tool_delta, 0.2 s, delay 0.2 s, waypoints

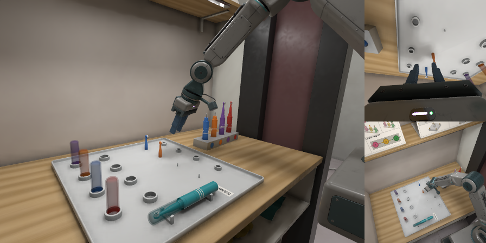R -17 171 682, -36 91 19, -47 1 -88, 33. Base. Camera 284, 1 21 98, 100 -3 0

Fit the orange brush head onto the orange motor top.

R498532536499500499500 B500500500
